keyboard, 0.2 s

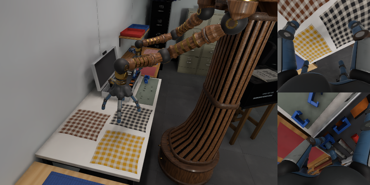R 28 741 1606, 0 100 0, -98 0 21, 5, tips 0 -6 178, 146 0 158, 0 19 180, -110 0 179. L -72 640 830, 0 100 0, 2 0 100, 195, tips 0 110 179, 110 0 179, 0 -110 179, -110 0 179. Base. Camera 1640, 3 53 85, 100 -6 0

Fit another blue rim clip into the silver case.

R> d1 x5
